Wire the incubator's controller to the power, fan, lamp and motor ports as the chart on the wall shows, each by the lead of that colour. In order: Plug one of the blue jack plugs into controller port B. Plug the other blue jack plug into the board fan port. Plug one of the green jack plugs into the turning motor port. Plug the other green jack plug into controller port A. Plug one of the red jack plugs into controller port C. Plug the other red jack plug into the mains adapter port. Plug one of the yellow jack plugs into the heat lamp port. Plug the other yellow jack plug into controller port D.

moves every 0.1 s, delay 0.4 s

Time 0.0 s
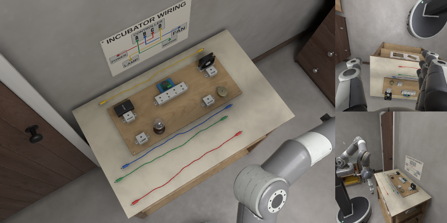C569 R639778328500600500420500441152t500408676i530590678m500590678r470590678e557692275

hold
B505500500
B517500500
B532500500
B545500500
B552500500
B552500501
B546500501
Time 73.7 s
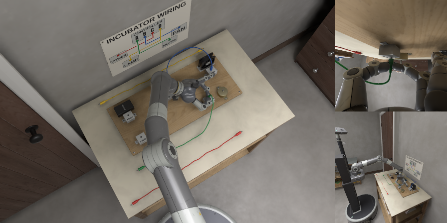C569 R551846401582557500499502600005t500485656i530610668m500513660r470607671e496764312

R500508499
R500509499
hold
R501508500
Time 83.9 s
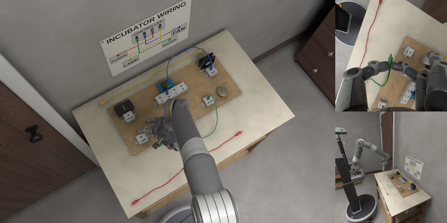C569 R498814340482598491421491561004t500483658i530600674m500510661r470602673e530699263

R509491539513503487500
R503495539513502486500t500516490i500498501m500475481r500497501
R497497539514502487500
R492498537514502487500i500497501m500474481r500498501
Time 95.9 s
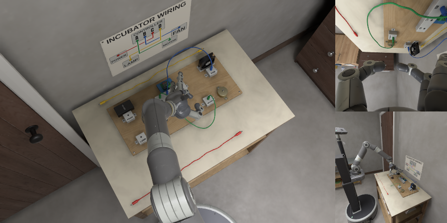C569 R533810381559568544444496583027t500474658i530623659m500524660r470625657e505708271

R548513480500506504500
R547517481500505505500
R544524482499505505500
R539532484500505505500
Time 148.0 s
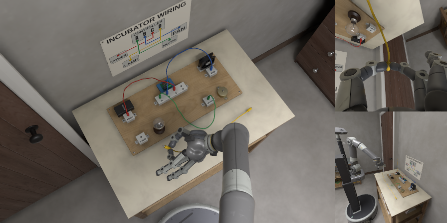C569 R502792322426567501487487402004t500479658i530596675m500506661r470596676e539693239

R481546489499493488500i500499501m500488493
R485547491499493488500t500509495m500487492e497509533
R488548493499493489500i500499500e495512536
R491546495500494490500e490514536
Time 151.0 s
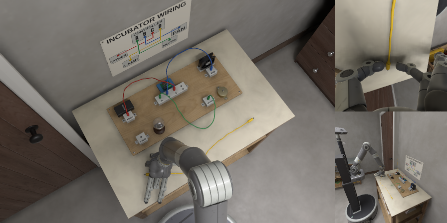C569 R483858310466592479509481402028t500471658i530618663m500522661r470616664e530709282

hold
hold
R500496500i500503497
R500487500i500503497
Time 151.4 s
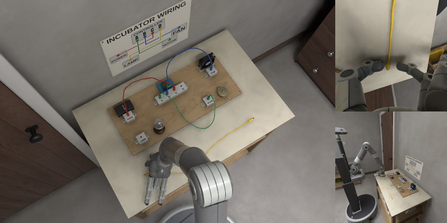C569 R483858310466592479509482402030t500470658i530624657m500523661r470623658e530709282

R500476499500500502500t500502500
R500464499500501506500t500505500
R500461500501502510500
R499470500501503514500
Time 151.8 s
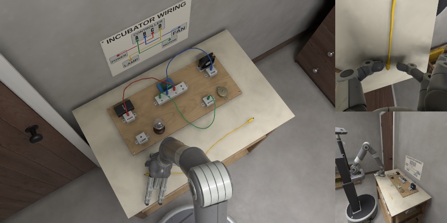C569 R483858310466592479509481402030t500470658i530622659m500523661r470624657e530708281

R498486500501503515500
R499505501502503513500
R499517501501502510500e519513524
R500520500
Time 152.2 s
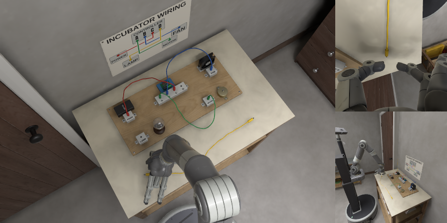C569 R483844310458589481509484402027t500473658i530622659m500523661r470624657e533702270

R501515500500500502500
R500507499
hold
hold
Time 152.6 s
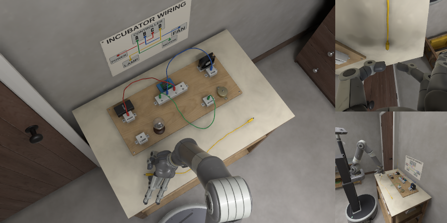C569 R482842310444581485507487401025t500475658i530622659m500523661r470624657e541703273

R503507501500502500500
R506515501501503500500
R507519501501503500500
R506518501500503500500
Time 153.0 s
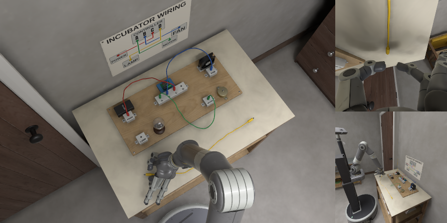C569 R482847310441579485508487401025t500475658i530622659m500523661r470624657e543706277

R503515500
R502512500
R501509500
R500507500
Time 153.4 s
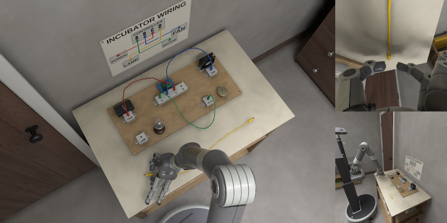C569 R484853311440579488505488401025t500475658i530622659m500523661r470624657e545709281

hold
Rt500499501
R500502499
Rt500498502
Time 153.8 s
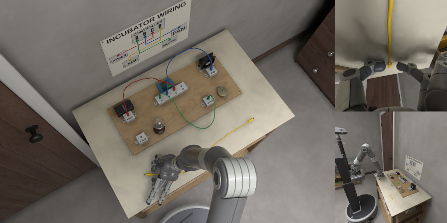C569 R485859311440579488503488401025t500475658i530622659m500523661r470624657e547713286

hold
R500501499
R499500499t500498502
Rt500498502
R498501500t500498502
R498502500
R498503500
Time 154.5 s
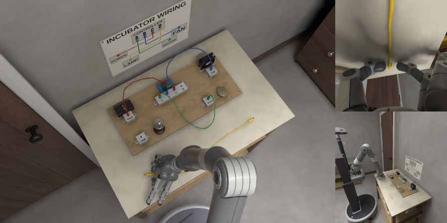C569 R485859311440579489503489401025t500476657i530622659m500523661r470624657e547713286

Rt500497502
Rt500497503
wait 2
Rt500503501i500503498m500494499
hold
Rt500503501
R499502498t500503501m500495500
Rm500495500
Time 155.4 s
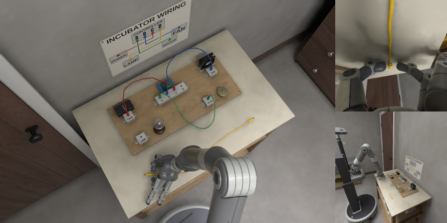C569 R484859311440579489503489401024t500476657i530622659m500523661r470624657e546713287

Rt500503500m500495500
Rt500503500m500495500
Rt500504500m500495500
Rt500503501m500495500
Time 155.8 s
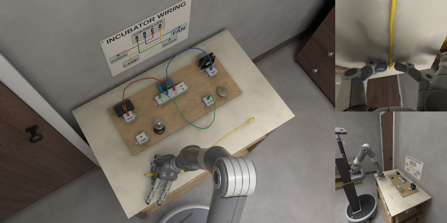C569 R484859311440579489503489401015t500479657i530624657m500517660r470624657e546713287

Rt500503501m500496500
Rt500501499i500499501m500495497r500499501
Rt500507496i500494505m500486491r500495505
Rt500512492i500493506m500478484r500493506
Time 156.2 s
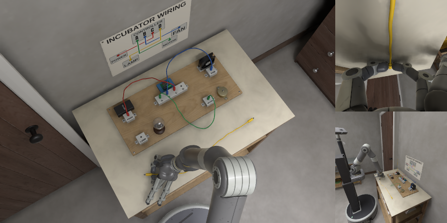C569 R484859311440579489503489401006t500482657i530625657m500511660r470624657e546713287

Rt500514492i500492506m500476483r500493506
Rt500515492i500492506m500475482r500492506
Ri500492506r500492506
Ri500492505r500492506
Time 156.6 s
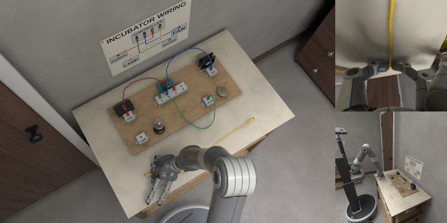C569 R484859311440579489503488401004t500483657i530623658m500510661r470623658e546713287

Ri500492505r500492505
R500499500i500492505r500493505
R500495501
R500491502t500516490i500492505r500496502
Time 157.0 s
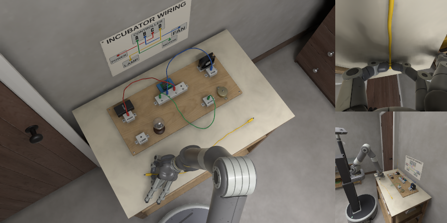C569 R484859311440579489503488401004t500483657i530616664m500510661r470614666e546713287

R500490501i500492505m500476483r500502499
R500486500501500499500t500516489i500492505m500479485r500502498
R499480501502501497500t500514492i500492505m500482489r500498501
R498476502501501493500t500511494i500492504m500486493
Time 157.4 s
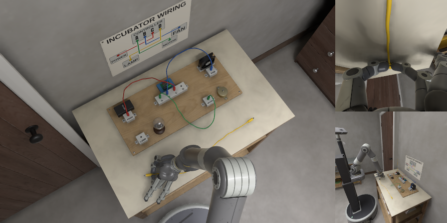C569 R484858311440579488503488401003t500482659i530613666m500509660r470606671e546712286

R497476506501501487500i500491504r500495503
R495477510501501484500t500512493m500484491
R493480512501501482500t500511494m500486492r500498501
R493483515501501482500t500512493i500499501m500484490
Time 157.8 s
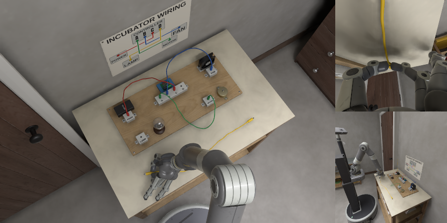C569 R484852311442581490502489401003t500482659i530602672m500508660r470605672e543707279

R495489512501501488500t500513492m500482488
Rt500515491m500480486
R501500501
Rt500514491
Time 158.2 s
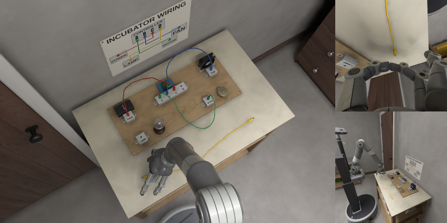C569 R483842315461592492498490400000t500486657i530594676m500504658r470600674e532700265

R500500500t500510493i500493503m500485490r500495502
R500496500t500507494i500498501m500490492r500499500
R500490500t500497498i500514493m500504498r500512493
R500482500t500488501i500523488m500518502r500518489
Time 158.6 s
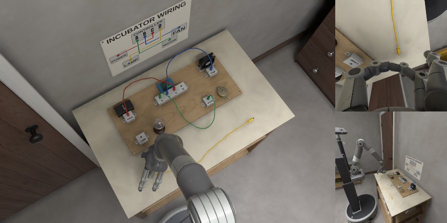C569 R482839318470595493496491400000t500487657i530594676m500504658r470600675e528699263

R500475500t500485502i500527483m500522504r500522485
R500471500i500521485m500517503r500517487
R500473500t500494500m500508501
R500479500m500502500r500504496
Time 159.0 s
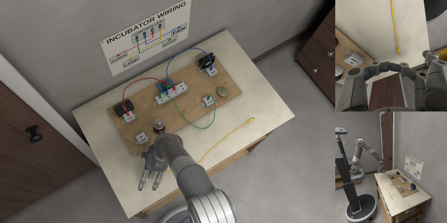C569 R482837318470595493496492400000t500486656i530594677m500505657r470601674e528698261

R500487500t500501500
R500493500m500499500
hold
hold
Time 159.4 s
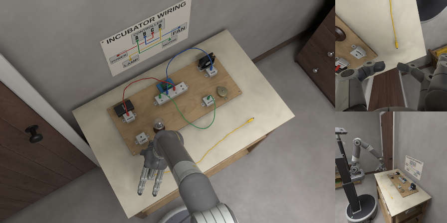C569 R482825318470595493496492400029t500473658i530623658m500525660r470624658e530695252

Rm500499500
R500499499500499502500t500501500m500499500
R499500497499497505500m500499500
R499512493499495509500
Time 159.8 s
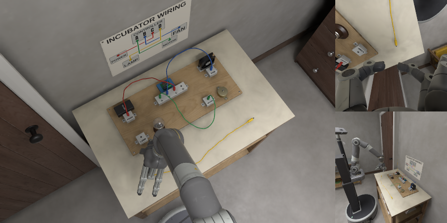C569 R482822318470595493496492400028t500474658i530625657m500525660r470625657e530695250

R498527489498493512500
R497538487497492514500
R497542486497493514500
R498539488498494512500
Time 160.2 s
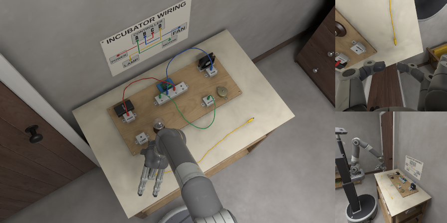C569 R481822317466594491500491400026t500474658i530625657m500524660r470625657e531695250

R498532490498495510500
R499523494498496507500e510516531
R500515497499498504500
R500507499500499502500
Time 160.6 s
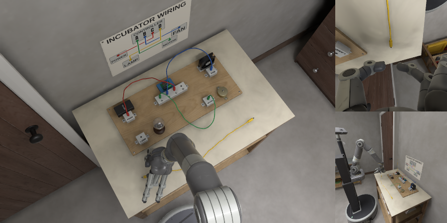C569 R480838311450585483513488402026t500474658i530625657m500524660r470625657e532699264

R499502499
hold
hold
R501507500
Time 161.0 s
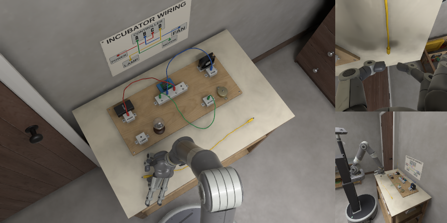C569 R479847308443579479519487403026t500474658i530625657m500524660r470625657e536706277

R501515500
R501519500
R502518500
R501515500500501500500
R500512500
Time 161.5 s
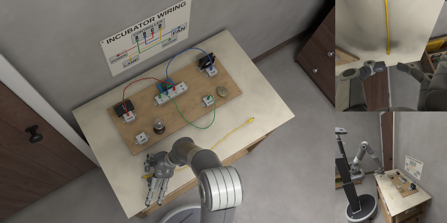C569 R479849308443579479520488403026t500474658i530625657m500524660r470625657e536707279

R500509500
R500507500
hold
R501503499
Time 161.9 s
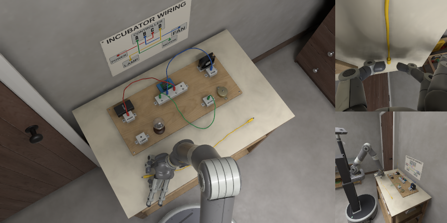C569 R480856308443579479519487403026t500474658i530625657m500524660r470625657e536712286

hold
Rt500499502
Rt500502502m500496501
Rt500503501m500495500
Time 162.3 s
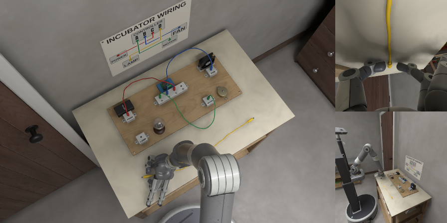C569 R479859309443579479519488403025t500475657i530625657m500524660r470625657e537713288

Rt500503501m500495500
Rt500503501m500495500
Rt500503501m500495500
Rt500503501m500495500
Rt500503501m500495500
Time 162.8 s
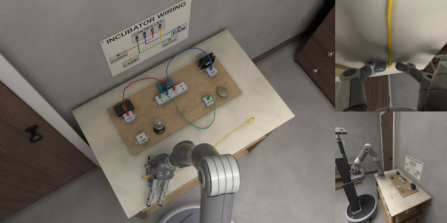C569 R480859309443579480519489403020t500477657i530625657m500520660r470625657e537713288

Rt500503501m500495500
Rt500504501m500495500
Rm500495500
Rt500499501m500499500
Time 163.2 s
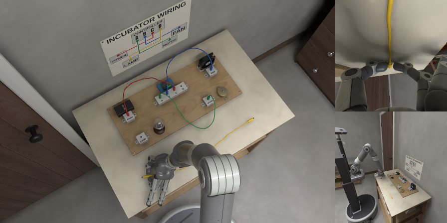C569 R480859309443579480519489402011t500480657i530625657m500514660r470625657e537713288

Rt500502498i500498501m500494496r500497502
Ri500497503r500495505
Rt500505498i500495504m500493496r500495504
Ri500492506m500492496r500494505
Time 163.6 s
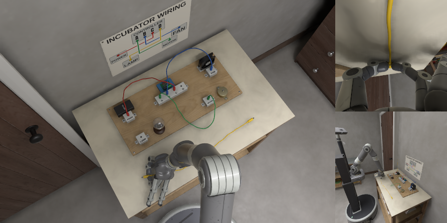C569 R480859309443579480519489402005t500482658i530625657m500510661r470625657e537713288

Ri500494505m500491496r500495504
R500501499t500506498i500494504m500491495r500494504
R500498499i500495503m500490494r500495504
R499493499
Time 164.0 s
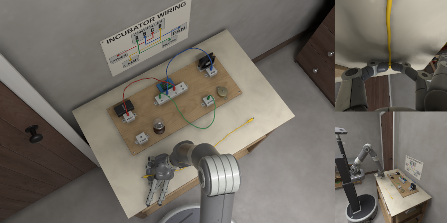C569 R480859309443579479519488403005t500482657i530621660m500510660r470620661e537713288

R499490500t500508497i500496503m500488493r500496502
R500488500t500508496i500495503r500495503
R500483501501500498500i500493504r500493504
R499478502502501495500i500492505r500492505
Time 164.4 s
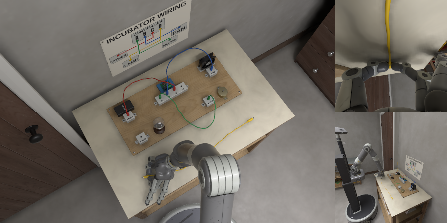C569 R480858308443579479519488403004t500482658i530613665m500509660r470613666e536713288

R498475504502502490500t500509496i500493504m500486492r500492505
R497476508503502485500i500493504r500492504
R495478512504502483500t500510495i500493504m500483490r500494503
R495481514504503482500t500511494i500494503m500482489r500495502
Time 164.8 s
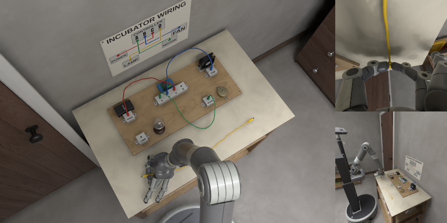C569 R480852309444581480518488402004t500482658i530607669m500510661r470607670e535709282

R495484517503503482500t500512493i500497501m500481488r500498501
R494485518503503482500i500501500m500480487r500501500
R494487519503503482500t500513492i500503499r500503499
R494488520503504481500i500503499m500479486
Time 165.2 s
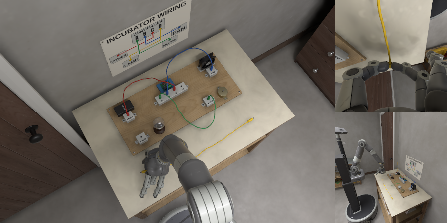C569 R479842313462592486512490401004t500482658i530598674m500510661r470598675e528701267

R495489521503504481500t500514492
R494490521502503481500t500514491m500478485e470510505
R494492521502504481500e465514507
R494493521502504481500t500515491i500499500m500476484r500499500e461517508
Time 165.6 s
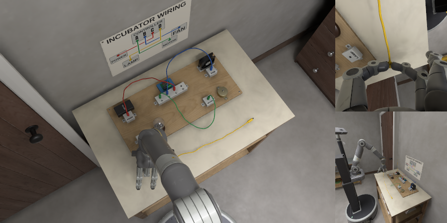C569 R477836321487599491505491401004t500482658i530599674m500510661r470599675e520700262

R495493521501504481500e460521509
R495494521501504481500t500516490i500498501m500475482r500498500e458525510
R494496521501503481500e456529510
R494497520500503481500t500517489i500498501m500474481r500498501e456534510
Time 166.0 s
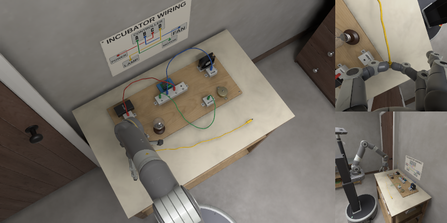C569 R475831330514599493497494400004t500483658i530599674m500510661r470599674e508704264

R495499520500504481500e456540511
R495501520499504481500i500498501r500498501e458545512
R495503518499504482500e462548514
R496505517499504482500
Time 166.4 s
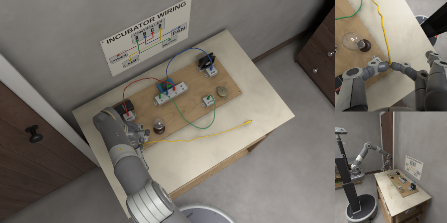C569 R474828339540591492490496401004t500483659i530598675m500509661r470597675e490714269

R497508515498504482500
R498511514498504483500
R499516510498504485500
R499519506498503488500
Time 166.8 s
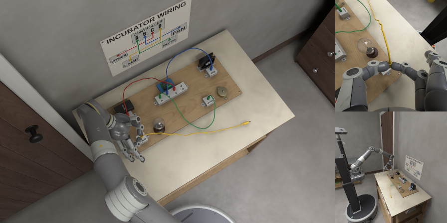C569 R472828347562577488483498402004t500483659i530596676m500509661r470595676e473733274

R500519504499502492500
R501517502499501496500
R501510500499501498500t500514491i500498501m500478485r500498501
R501504500500500499500t500511493i500495502m500483489r500496502
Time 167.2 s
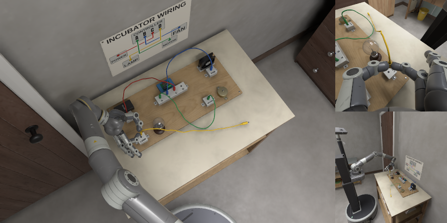C569 R471832352578560481476500403004t500483659i530595676m500509661r470595676e465755283

R500501500t500509495i500496501m500486492r500497502
Ri500499500r500499501
Ri500502499r500501499
hold
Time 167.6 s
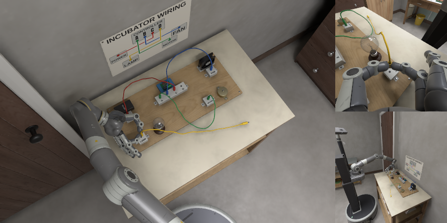C569 R471838353581555479475500403004t500483659i530595676m500509661r470594676e464766287

R500501500
R498505500
R495510500
R496511500
R498509500
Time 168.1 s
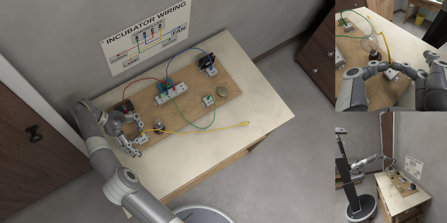C569 R471838352581555480475501403004t500483659i530593677m500509662r470592677e464766287

R499506501i500501500m500486491r500501500
R500504501
R500503500
R500503499500500501500
